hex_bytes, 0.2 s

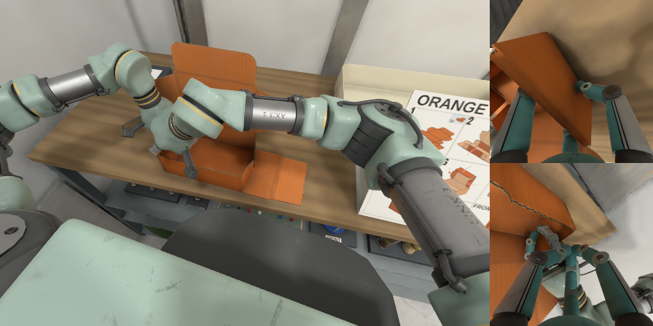R -200 405 339, -58 74 34, -80 -59 -10, 0, tips 0 -8 147, 6 3 148, -6 3 148. L -193 496 409, 23 97 -7, -93 24 28, 14, tips 0 14 145, 14 -10 142, -9 -10 143. Base. Head 19 55. Camera 1365, 0 83 57, 100 0 0

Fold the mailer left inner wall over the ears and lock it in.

80F82E899800800800FFF800800800800800800800800800800800800800800800FFC800800800800800800800800800800800800800800
